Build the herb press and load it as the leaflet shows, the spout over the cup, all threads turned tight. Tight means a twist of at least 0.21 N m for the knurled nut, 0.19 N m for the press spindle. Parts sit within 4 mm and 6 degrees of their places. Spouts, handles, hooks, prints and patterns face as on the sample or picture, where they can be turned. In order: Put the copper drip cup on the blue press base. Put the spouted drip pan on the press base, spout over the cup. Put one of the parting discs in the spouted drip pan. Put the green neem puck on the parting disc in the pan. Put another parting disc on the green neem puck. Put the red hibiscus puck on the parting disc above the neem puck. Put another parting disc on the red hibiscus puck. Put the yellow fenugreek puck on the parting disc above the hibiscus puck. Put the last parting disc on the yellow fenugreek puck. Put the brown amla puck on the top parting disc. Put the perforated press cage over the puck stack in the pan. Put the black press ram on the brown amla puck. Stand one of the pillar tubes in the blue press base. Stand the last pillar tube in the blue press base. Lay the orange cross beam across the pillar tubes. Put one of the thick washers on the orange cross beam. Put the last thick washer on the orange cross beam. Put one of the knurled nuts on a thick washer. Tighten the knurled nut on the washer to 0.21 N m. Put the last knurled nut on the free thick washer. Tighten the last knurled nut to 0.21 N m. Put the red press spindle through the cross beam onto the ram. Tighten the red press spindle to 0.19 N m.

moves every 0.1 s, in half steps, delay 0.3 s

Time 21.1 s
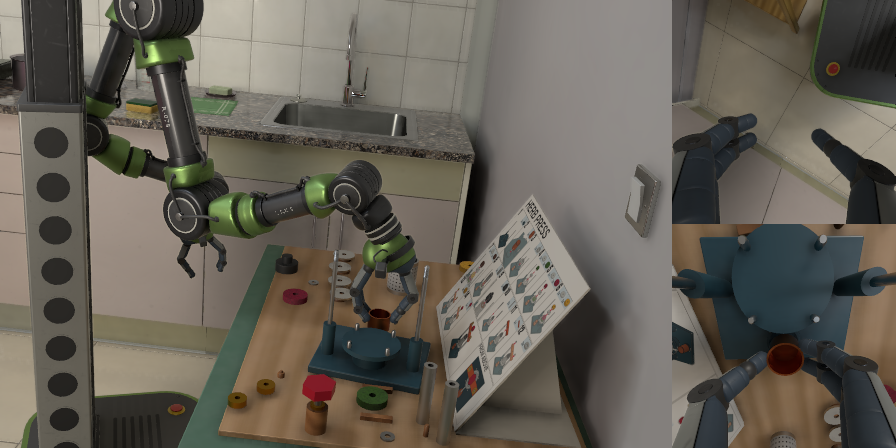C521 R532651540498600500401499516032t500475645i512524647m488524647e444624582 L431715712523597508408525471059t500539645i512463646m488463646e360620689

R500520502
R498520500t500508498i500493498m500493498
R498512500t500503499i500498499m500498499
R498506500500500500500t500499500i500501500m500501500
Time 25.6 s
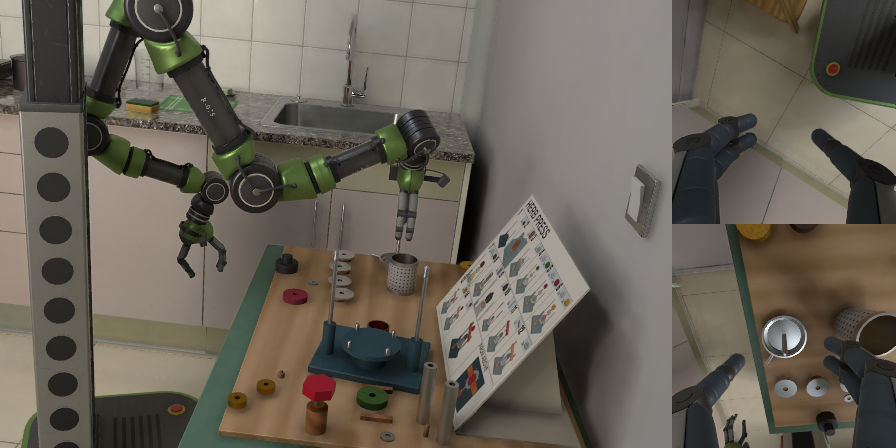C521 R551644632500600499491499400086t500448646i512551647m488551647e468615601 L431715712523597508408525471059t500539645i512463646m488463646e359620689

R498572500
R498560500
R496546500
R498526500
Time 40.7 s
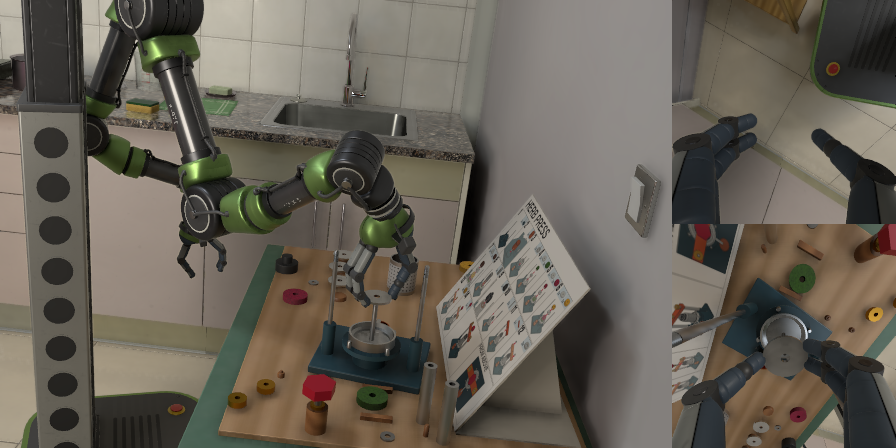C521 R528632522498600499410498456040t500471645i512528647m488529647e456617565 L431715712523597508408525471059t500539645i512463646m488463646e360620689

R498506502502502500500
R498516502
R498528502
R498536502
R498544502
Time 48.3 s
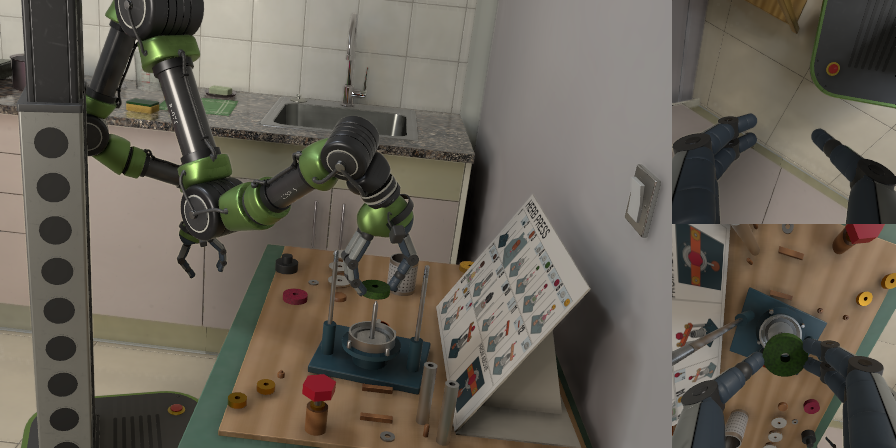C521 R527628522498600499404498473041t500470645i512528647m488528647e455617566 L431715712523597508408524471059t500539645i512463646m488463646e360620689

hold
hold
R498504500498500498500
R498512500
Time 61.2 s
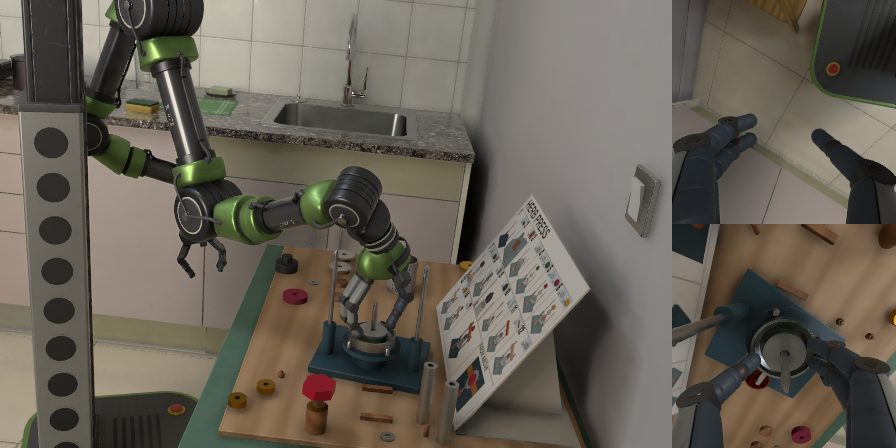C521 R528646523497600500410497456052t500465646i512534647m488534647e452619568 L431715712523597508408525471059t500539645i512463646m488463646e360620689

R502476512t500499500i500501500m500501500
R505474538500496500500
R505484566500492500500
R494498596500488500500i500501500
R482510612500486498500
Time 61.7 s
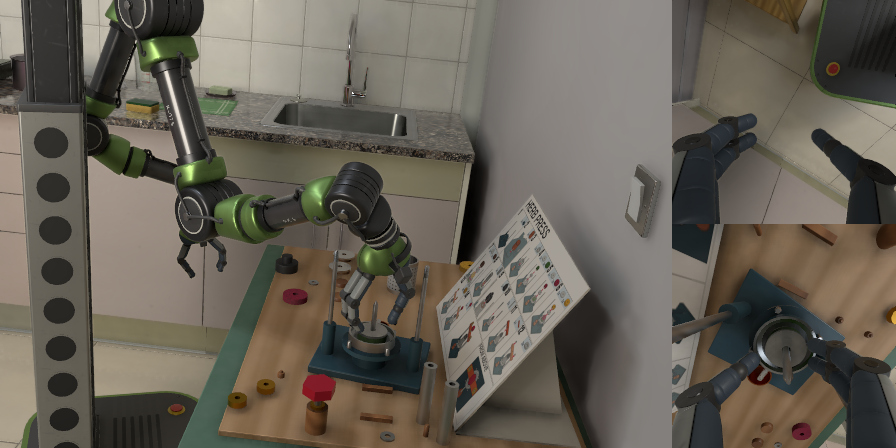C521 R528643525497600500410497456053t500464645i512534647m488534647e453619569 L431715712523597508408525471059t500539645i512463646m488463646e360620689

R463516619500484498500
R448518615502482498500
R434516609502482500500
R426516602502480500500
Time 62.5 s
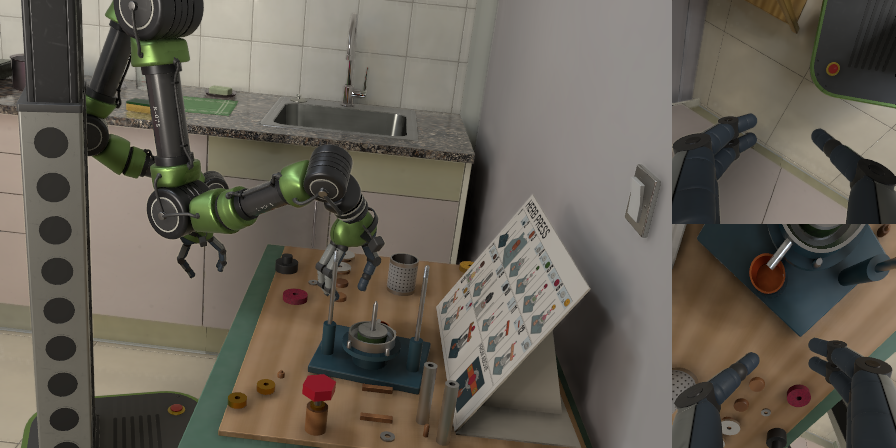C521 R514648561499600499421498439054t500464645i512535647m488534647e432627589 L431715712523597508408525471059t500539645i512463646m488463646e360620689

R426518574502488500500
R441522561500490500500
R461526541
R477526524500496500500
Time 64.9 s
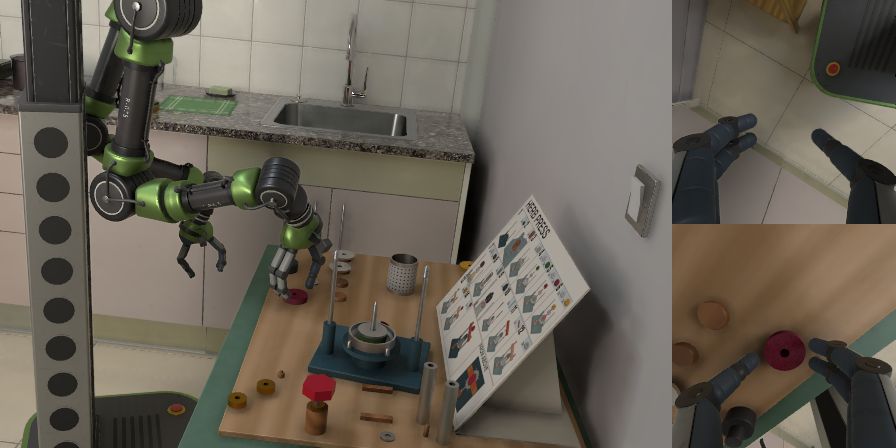C521 R494662581499600499429498429054t500464645i512535647m488534647e404625601 L430715712523597508408525471059t500539645i512463646m488463646e360620689

R500500500t500504500i500496500m500495500
Rt500505500i500495500
R500500500t500505500i500495500m500495500
Rt500505500i500495500m500494500
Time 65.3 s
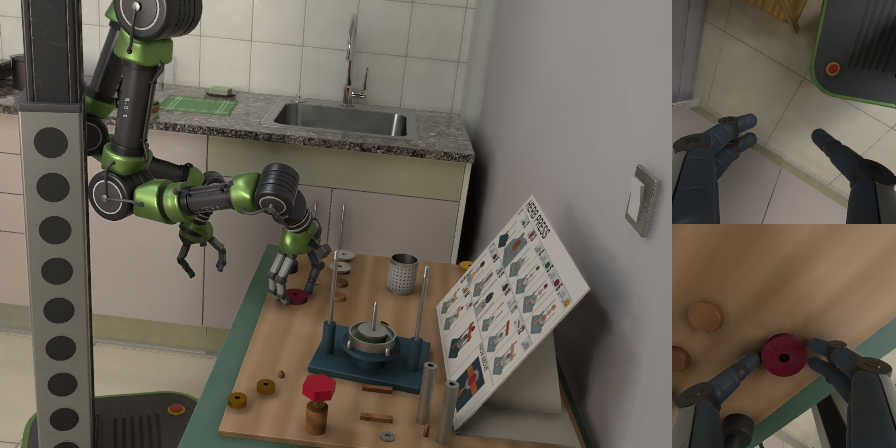C521 R494663581499600499429498429053t500465645i512534647m488534647e404625601 L430715712523597508408525471059t500539645i512463646m488463646e360620689

Rt500505500i500495500m500494500
Rt500501500i500495500m500499500
Rt500503499i500499499m500498499
Rt500506498i500497499m500495498
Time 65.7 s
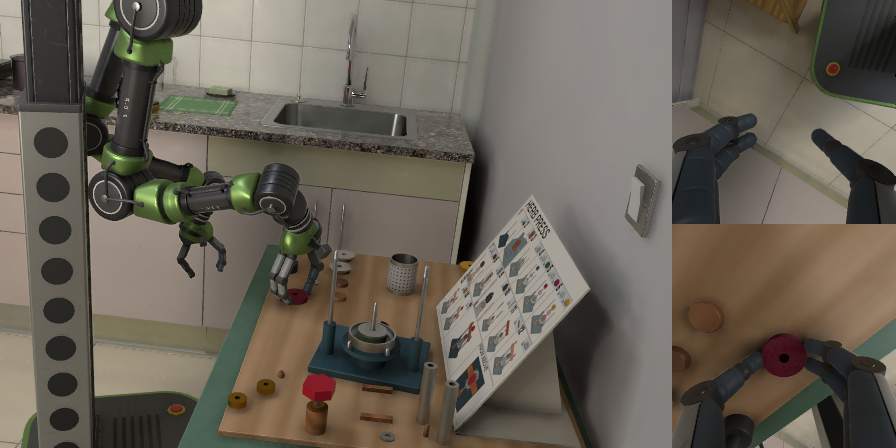C521 R494663582499600499429498429043t500469646i512530647m488529647e404625601 L431715712523597508408525471059t500539645i512463646m488463646e360620689

Rt500510498i500495499m500493498
Rt500509498i500494499m500493498
Rm500492498
hold
hold
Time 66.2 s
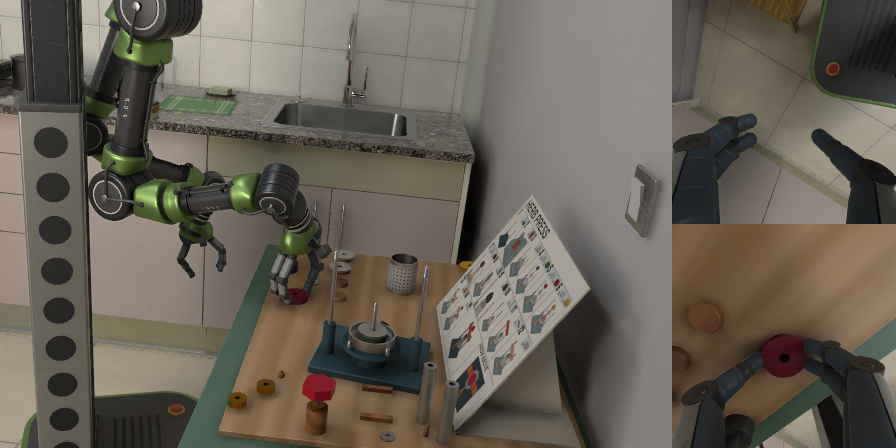C521 R494663581499600499429498429041t500471645i512529646m488528646e404625601 L431715712523597508408525471059t500539645i512463646m488463646e360620689

R500482498
R502466494
R513448470500502500500
R525442443500506502500
R546438417500510502500
R560440403500514500500
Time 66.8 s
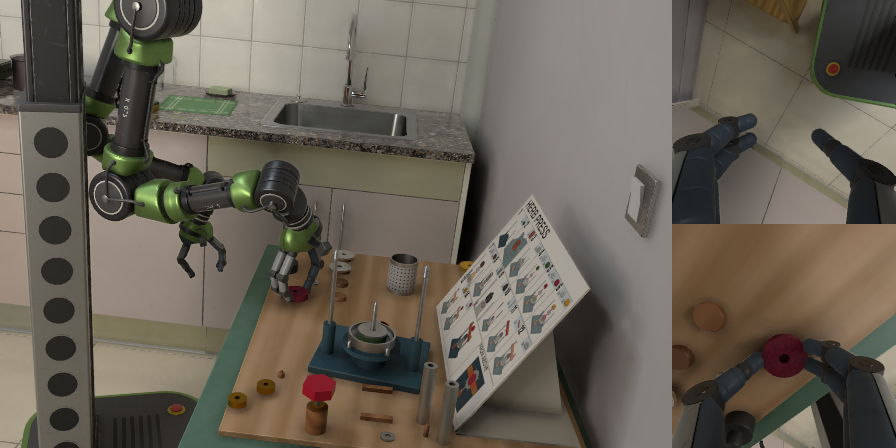C521 R494660581499600498429498429041t500471645i512529646m488528646e406625601 L430715712523597508408525471059t500539645i512463646m488463646e360620689

R574442402500516500500
R580442404500518500500
R586440408500518500500
R586438410500518500500
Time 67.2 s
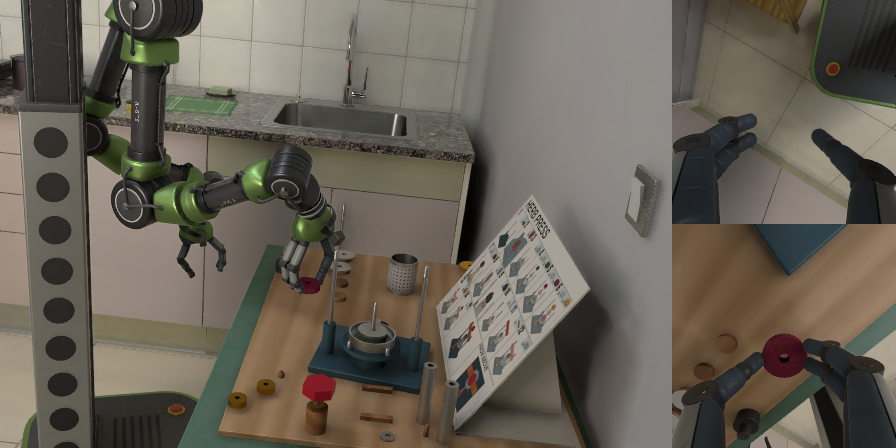C521 R503650567499600499425498434041t500471645i512529646m488528646e423627593 L431715712523597508408525471059t500539645i512463646m488463646e360620689

R586438412498518500500
R582438410498520500500
R568438403498518500500
R550442399500516498500
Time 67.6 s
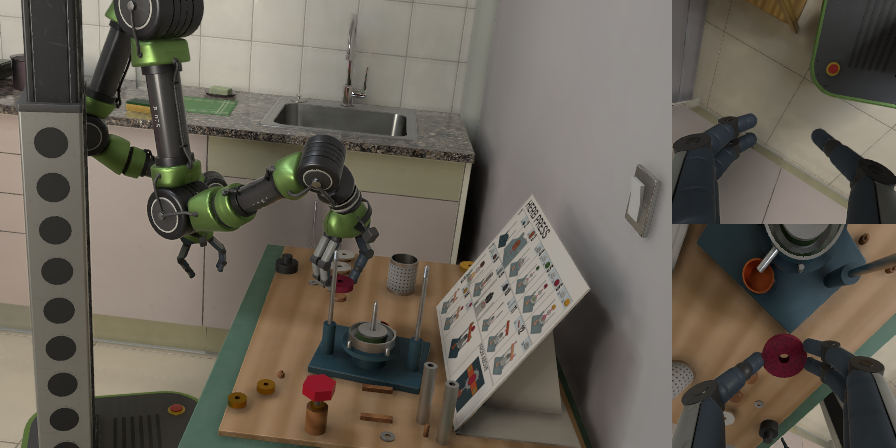C521 R518639551498600500418498442041t500471645i512529646m488528646e443624580 L431715712523597508408525471059t500539645i512463646m488463646e360620689

R520458402500514498500
R496480412498512498500
R481502436498508500500
R481514462
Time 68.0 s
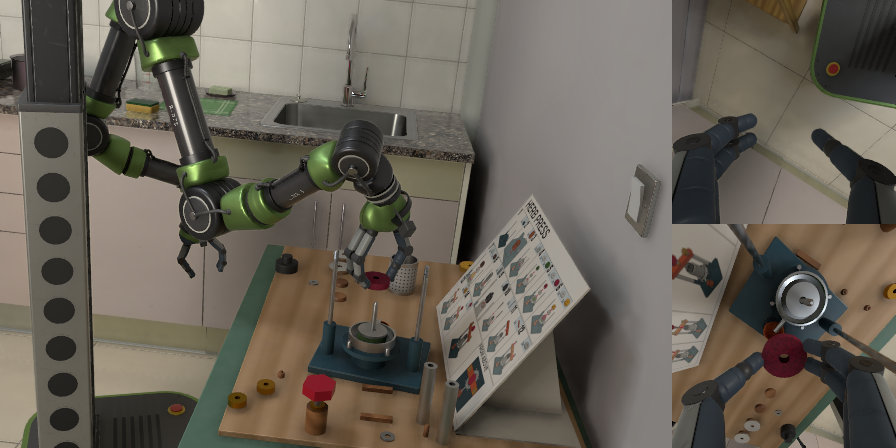C521 R530629534498600500413498451041t500471645i512529646m488528646e457617568 L431715712523597508408524471059t500539645i512463646m488463646e360620689

R488512486
hold
R498500502
hold
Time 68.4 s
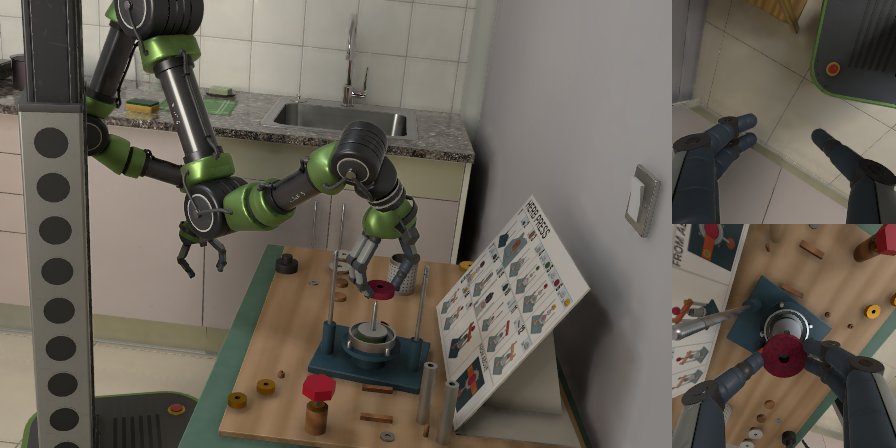C521 R528630523498600500410498455041t500471645i512529646m488528646e457616564 L431715712523597508408525471059t500539645i512463646m488463646e360620689

hold
hold
R496498502
hold
R496496502
R496496502
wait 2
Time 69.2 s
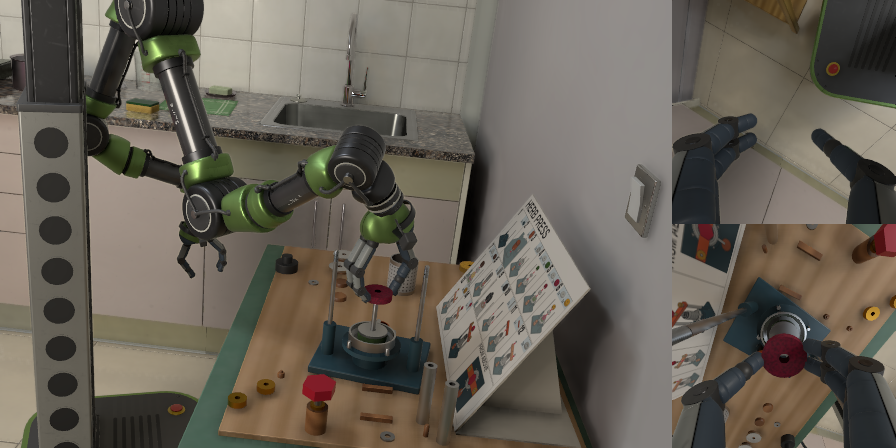C521 R528630522498600499411498455041t500471645i512529646m488528646e456616565 L431715712523597508408525471059t500539645i512463646m488463646e360620689

R496504502498502498500
R496508502496502496500i500493498
R496516502
R498522502
R498532502
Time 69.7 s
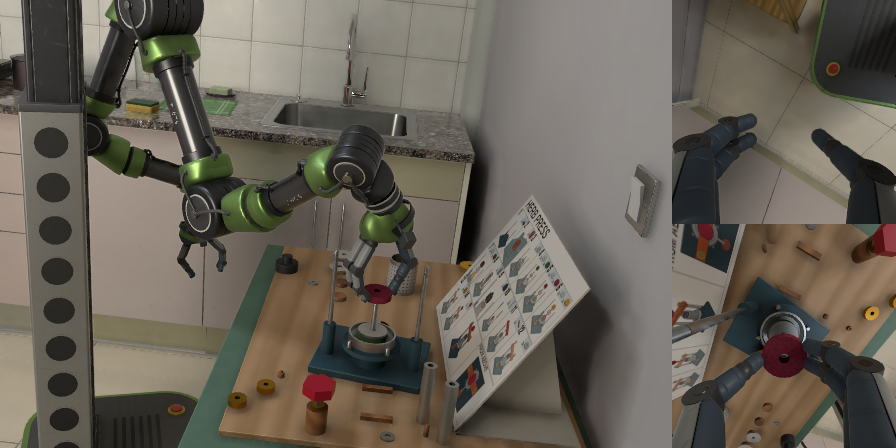C521 R528631522498600499410498456041t500471645i512528646m488528646e456617565 L431715712523597508408525471059t500539645i512463646m488463646e360620689

R498540502
R498546502
R498546502
R498540502
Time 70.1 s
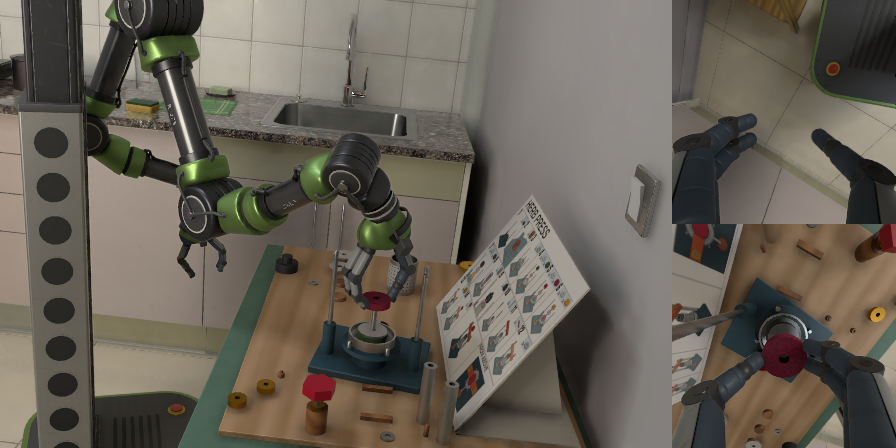C521 R528635522500600497410499456040t500471645i512528646m488528646e453618567 L431715712523597508408525471059t500539645i512463646m488463646e360620689

R498532502t500506499i500495499m500495499
R496518502t500502500i500498500m500498500
Rt500499500i500501500m500501500
R498500500t500498500i500502500m500502500
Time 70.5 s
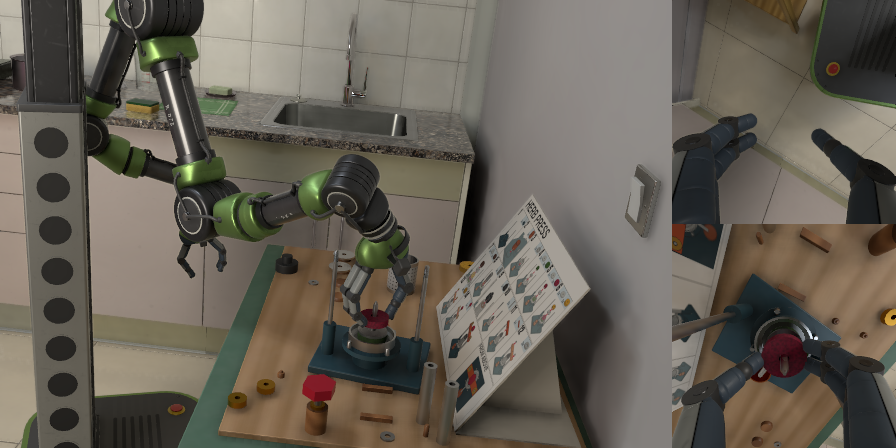C521 R528643523500600498410499456040t500471645i512528646m488528646e452619569 L431715712523597508408525471059t500539645i512463646m488463646e360620689

R498498500t500497500i500503500m500504500
Rt500497500i500504500m500504500
hold
Rt500498500m500502500
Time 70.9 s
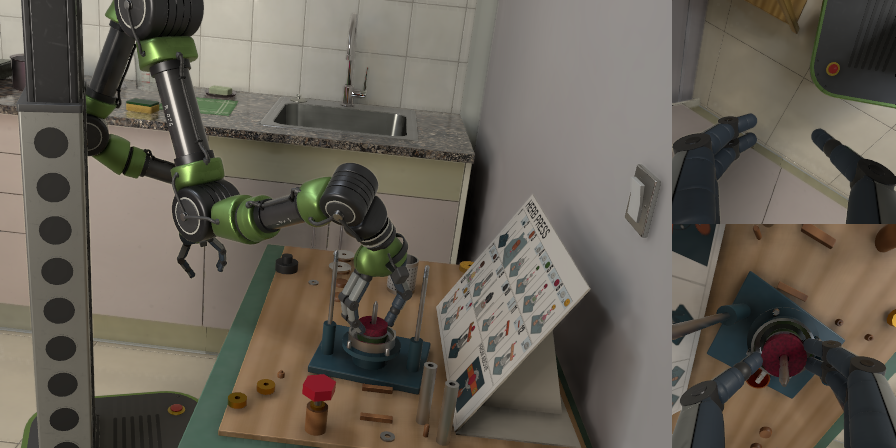C521 R528645523500600498410499456044t500468645i512530646m488530647e451620569 L431715712523597508408525471059t500539645i512463646m488463646e360620689

hold
Ri500501500m500501500
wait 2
R498484502
R500470508t500498500i500502500m500502500
R505464530
R509472556500498500500
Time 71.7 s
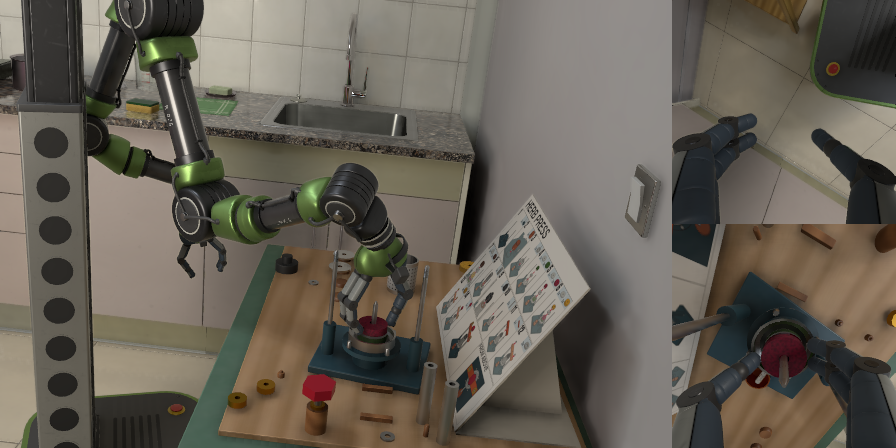C521 R528645522500600498410499456051t500465645i512533646m488533647e451620569 L431715712523597508408525471059t500539645i512463646m488463646e360620689

R508490590
R508504616500496500500
R501516630500498500500
R495520634
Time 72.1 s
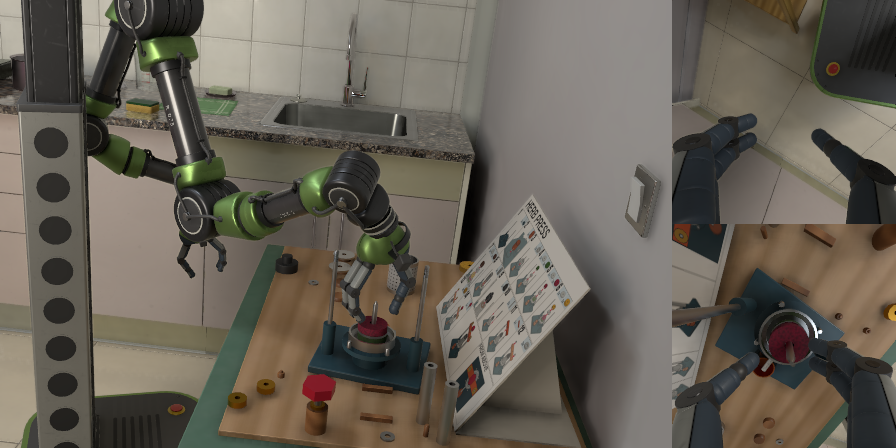C521 R529640528500600497410499456054t500464645i512535646m488535647e451620572 L431715712523597508408525471059t500539645i512463646m488463646e360620689

R487522634
R481522632502502500500
R475522632
R473522631
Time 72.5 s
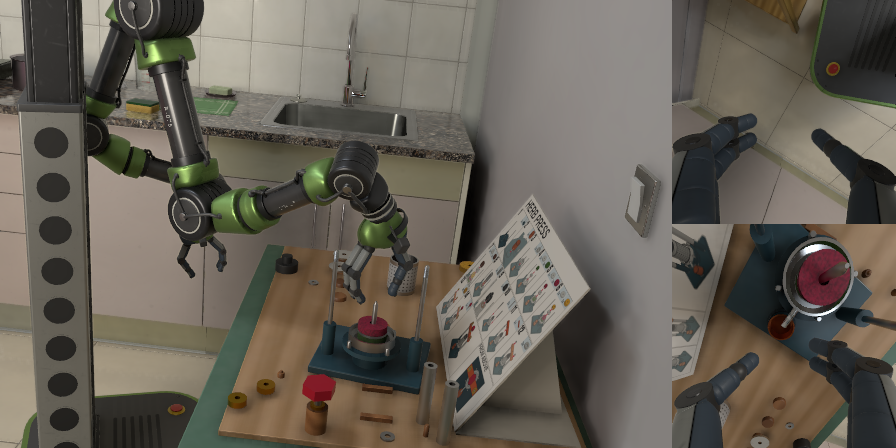C521 R529643551499600497411498455054t500464645i512535646m488535647e444624583 L431715712523597508408524471059t500539645i512463646m488463646e360620689

R471520631
R471518631502498500500
R471516631502494500500
R473514629502492500500
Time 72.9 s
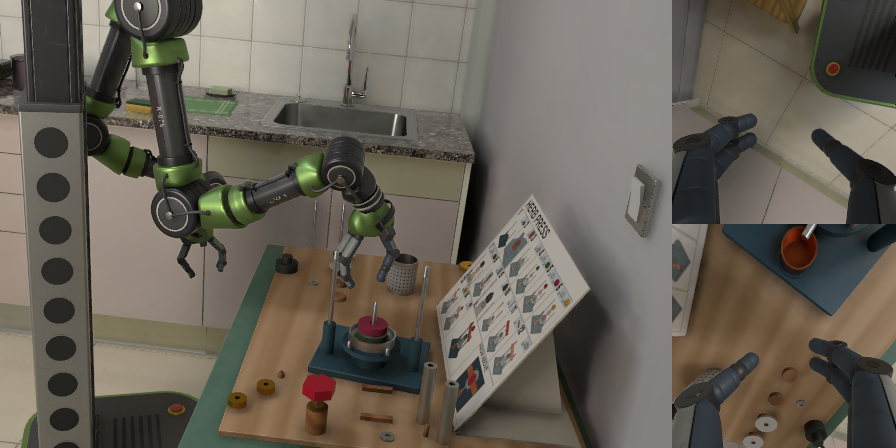C521 R525647574499600497410498456054t500464645i512535646m488535647e433627591 L431715712523597508408525471059t500539645i512463646m488463646e360620689

R475512630502490500500
R479512626502490500500
R484512612502488500500
R488514594502488500500
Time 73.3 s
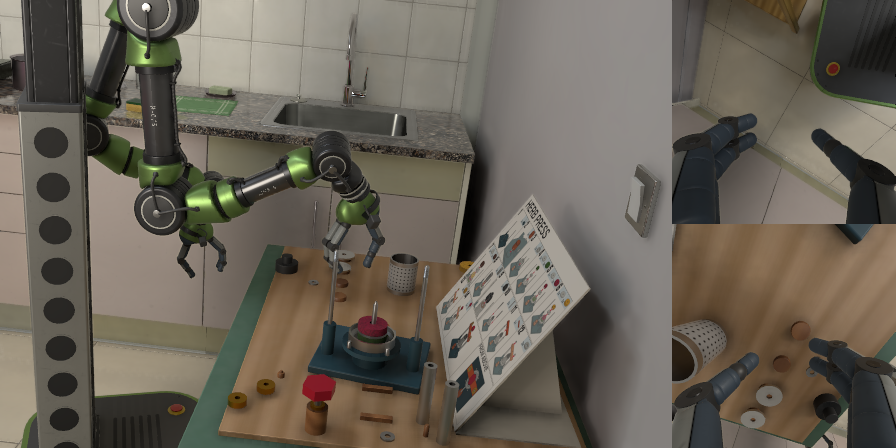C521 R520650597499600498412498453054t500464645i512535646m488535647e425627594 L431715712523597508408525471059t500539645i512463646m488463646e360620689

R493518568
R495520544502494500500
R498514520
R498508508
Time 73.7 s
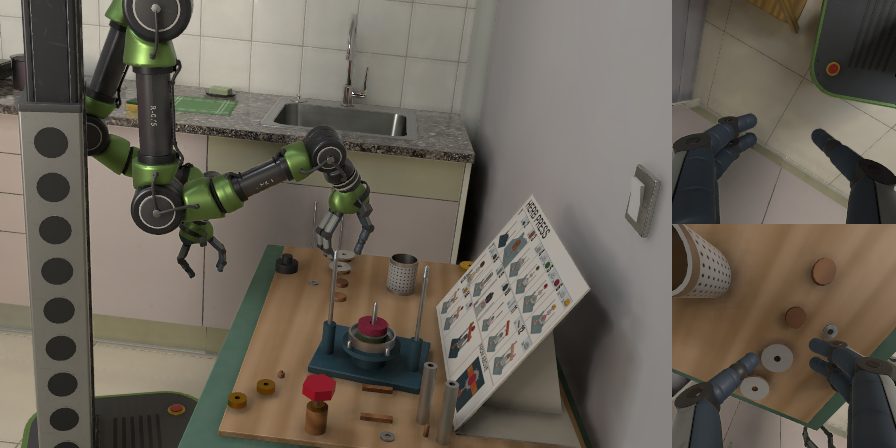C521 R517653616499600498415498447054t500464645i512535646m488535647e423627594 L431715712523597508408525471059t500539645i512463646m488463646e360620689

hold
hold
hold
hold
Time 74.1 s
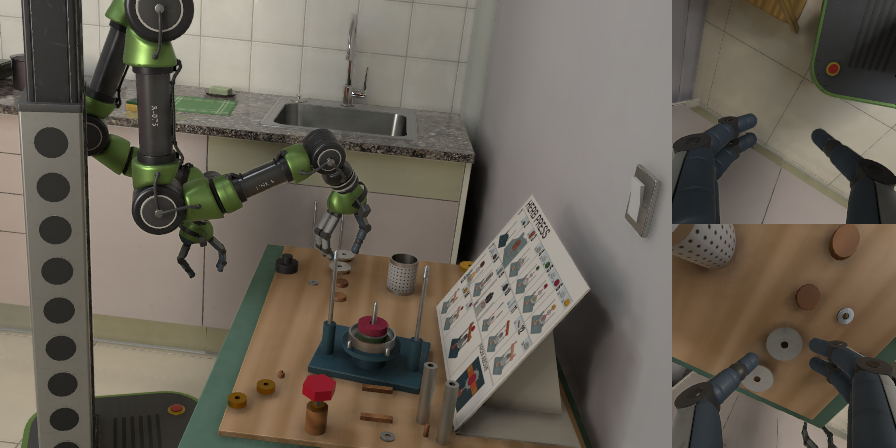C521 R517655620499600498416498445054t500464645i512535646m488535647e423627594 L431715712523597508408525471059t500539645i512463646m488463646e360620689

hold
R500498498
R500498496
hold
R500500498
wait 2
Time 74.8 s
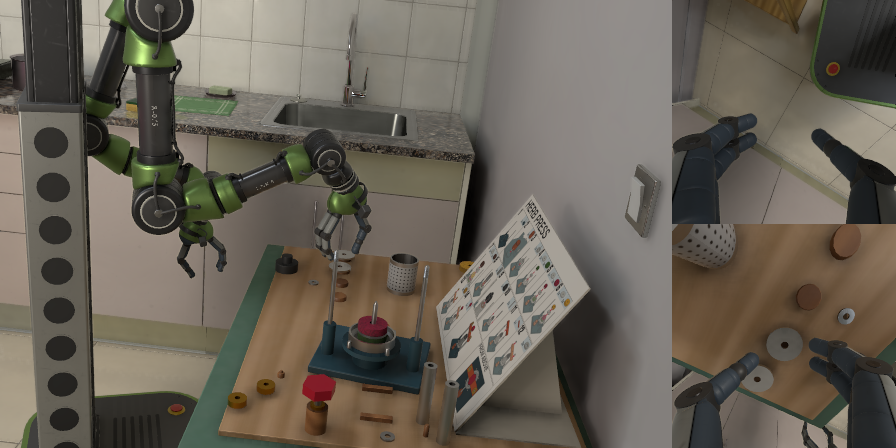C521 R517655620499600499416498445054t500464645i512535646m488535647e423627594 L431715712523597508408525471059t500539645i512463646m488463646e360620689

R498508500
R498518500
R496530500
R498536500
R498534500
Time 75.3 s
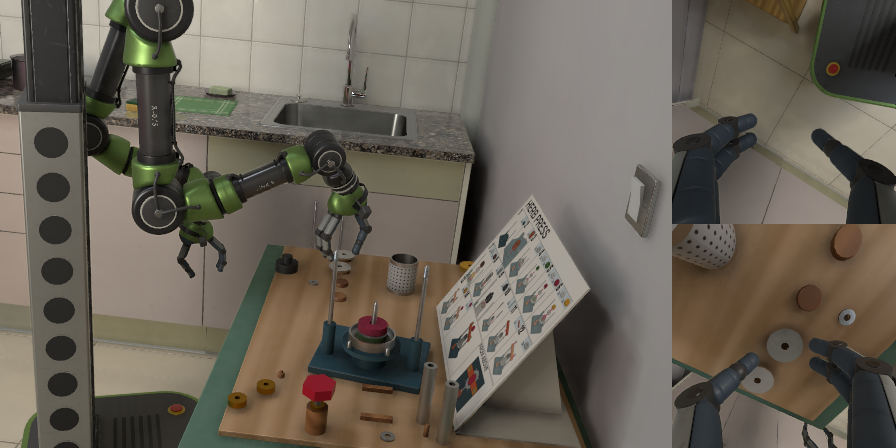C521 R517657620499600499416498445054t500464645i512535646m488535647e423627594 L431715712523597508408525471059t500539645i512463646m488463646e360620689

R498526500
R498516500
hold
hold
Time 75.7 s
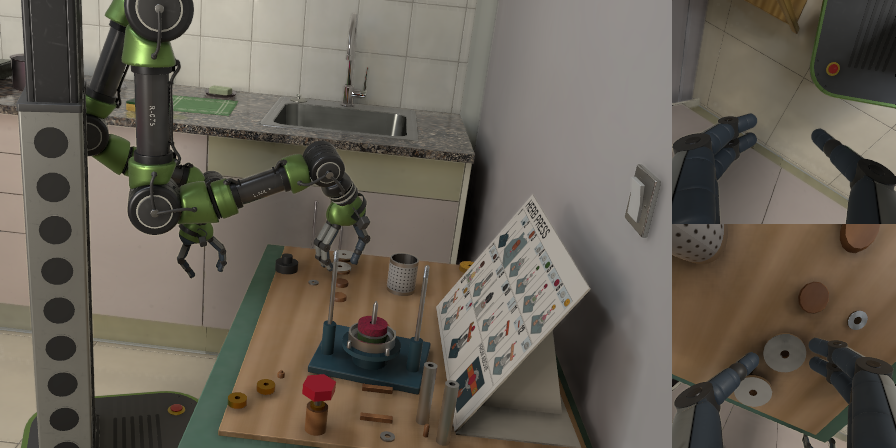C521 R517662620499600499416498445054t500464645i512535646m488535647e421627593 L431715712523597508408525471059t500539645i512463646m488463646e360620689

Rt500504500i500496500m500496500
Rt500505500m500495500
Rt500505500i500495500m500495500
Rt500505500i500495500m500495500
R498500500500500502500t500505500i500495500m500495500
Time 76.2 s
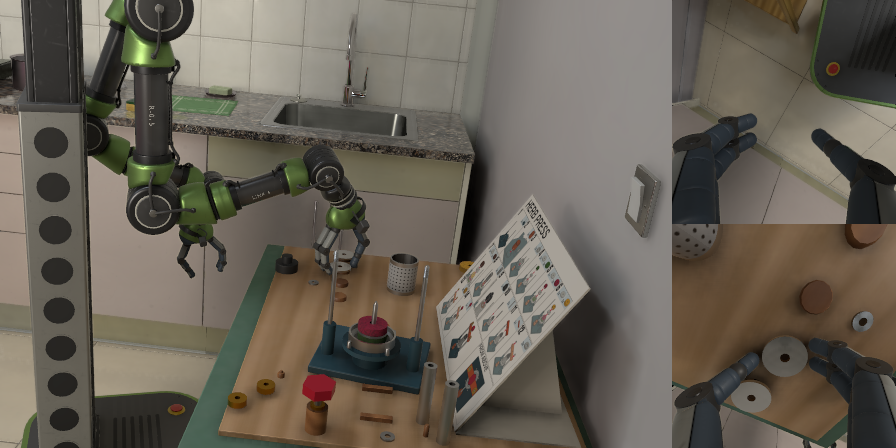C521 R517663620499600499416498445051t500465645i512534646m488534647e421627593 L431715712523597508408525471059t500539645i512463646m488463646e360620689

Rt500505500i500496500m500495500
Rt500501500i500499500m500499500
Rt500504499i500497499m500497499
Rt500508498i500495499m500494499
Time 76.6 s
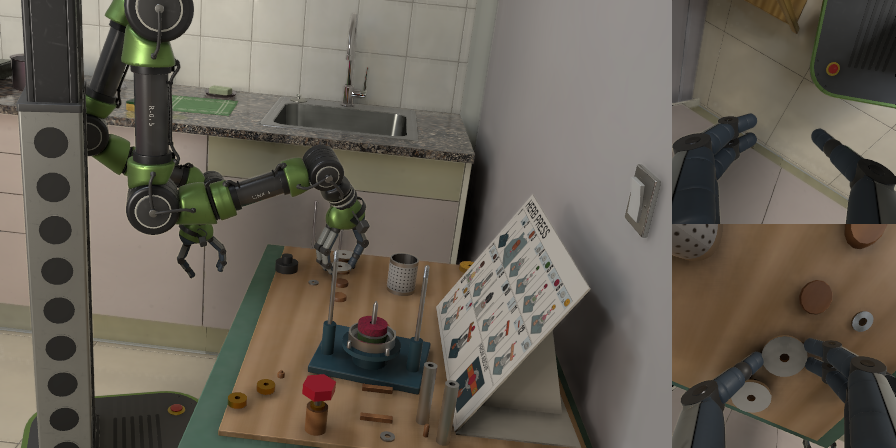C521 R517663620499600499416498445043t500470646i512529646m488529647e421627593 L431715712523597508408525471059t500539645i512463646m488463646e360620689

Rt500509497i500494498m500493498
Rt500509498i500493499
Rm500493498
Ri500492499
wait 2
R500484498
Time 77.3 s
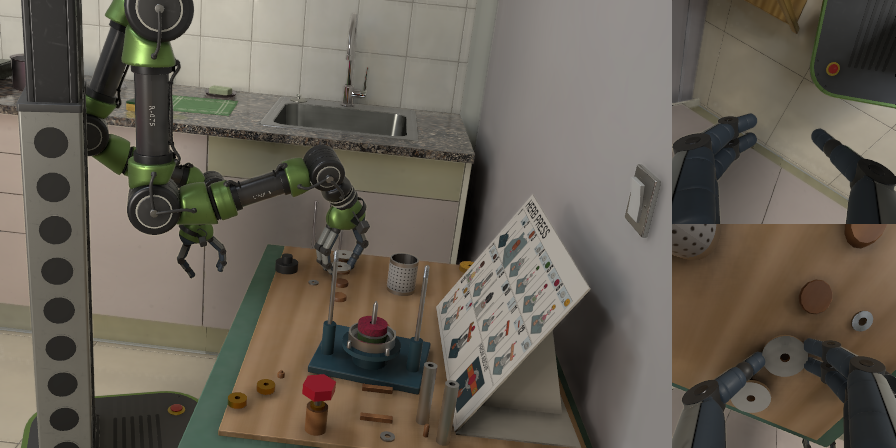C521 R517663620498600499416498445040t500471645i512529646m488528646e421627593 L431715712523597508408525471059t500539645i512463646m488463646e360620689

R498470494
R499462474500504498500
R497464448500508500500
R500468416500512500500
R504472392500514500500
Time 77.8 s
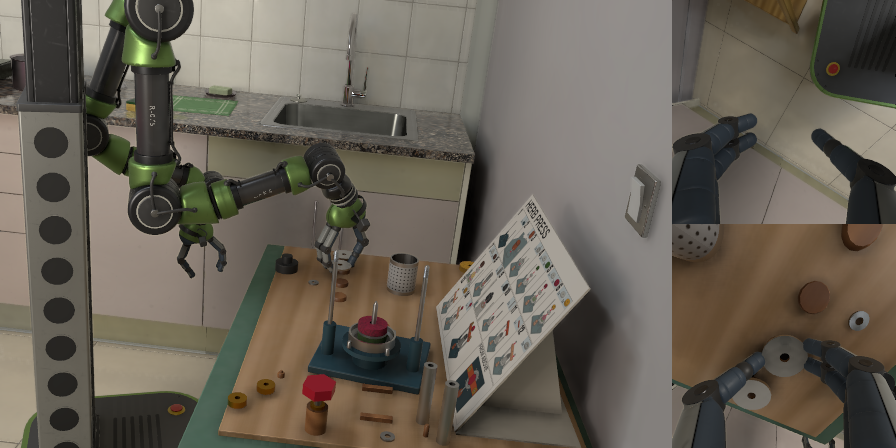C521 R517661619498600499416498445040t500471645i512529647m488528646e422627593 L431715712523597508408525471059t500539645i512463646m488463646e360620689

R511472378500514500500
R517472374500512500500
R523468374500510500500
R527466377
